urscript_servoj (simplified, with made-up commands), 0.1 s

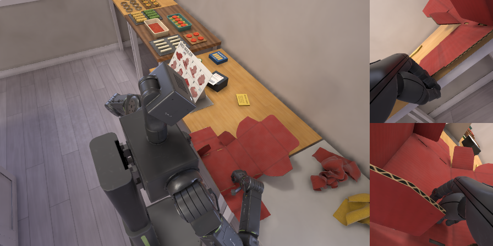R joints 17 40 -46 109 -121 55 145, 397 -86 831, 5 4 -100, 26 96 6, 0, tips 13 51 100, 20 38 101, 3 40 101, -11 42 102, -23 43 91. L joints -31 56 -38 124 -58 -52 102, 304 248 807, 42 2 -91, -91 -5 -42, 0, tips 13 -34 105, 17 -43 106, 4 -41 105, -11 -42 102, -24 -44 92. Torso joints 791. Base. Camera -66 -405 1884, 30 57 -77, 89 -46 1
right: servoj([0.2956, 0.6961, -0.7986, 1.9060, -2.1086, 0.9632, 2.5358])
right: rq_move(255)
right: set_thumb([0.013, 0.051, 0.100])
right: set_index([0.020, 0.038, 0.101])
right: set_middle([0.003, 0.040, 0.101])
right: set_ring([-0.011, 0.042, 0.102])
right: set_little([-0.023, 0.043, 0.091])
left: servoj([-0.5387, 0.9767, -0.6616, 2.1563, -1.0051, -0.9037, 1.7842])
left: rq_move(255)
left: set_thumb([0.013, -0.034, 0.105])
left: set_index([0.017, -0.043, 0.106])
left: set_middle([0.004, -0.041, 0.105])
left: set_ring([-0.011, -0.042, 0.102])
left: set_little([-0.024, -0.044, 0.092])
set_torso([0.791])
set_base([0.000, 0.000, 0.0000])

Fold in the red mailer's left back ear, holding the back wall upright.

right: servoj([0.2930, 0.6925, -0.8023, 1.8974, -2.1123, 0.9611, 2.5341])
right: set_thumb([0.016, 0.072, 0.083])
right: set_index([0.017, 0.023, 0.095])
right: set_middle([0.003, 0.035, 0.099])
left: servoj([-0.5365, 0.9762, -0.6619, 2.1565, -1.0014, -0.9035, 1.7809])
left: rq_move(254)
left: set_thumb([0.013, -0.038, 0.103])
left: set_index([0.018, -0.040, 0.105])
left: set_middle([0.004, -0.040, 0.105])
left: set_ring([-0.011, -0.043, 0.102])
set_base([0.000, 0.000, 0.0003])
